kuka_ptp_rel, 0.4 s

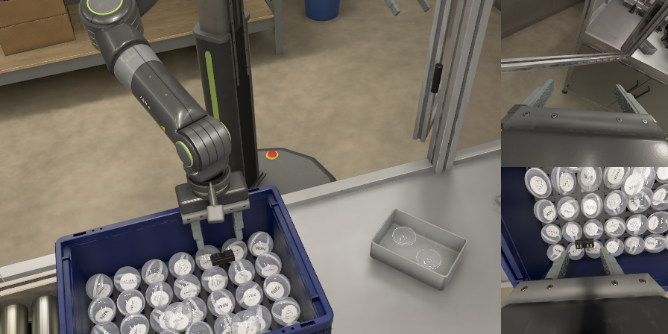R joints -12 74 71 78 -71 -156, 315 -703 205, 3 -3 -100, -72 -69 0, 57. L joints -30 30 104 -84 36 -67, 338 298 131, 71 -53 -45, -48 -84 24, 110. Torso joints 865. Camera 716 -1208 982, -39 61 -69, 87 48 -7

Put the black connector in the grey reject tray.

R: PTP_REL {A1 3.79, A2 -5.55, A3 -4.88, A4 -5.43, A5 -0.04, A6 -3.81}
L: PTP_REL {A1 0.04, A2 0.01, A3 -0.09, A4 0.11, A5 0.01, A6 -0.11}
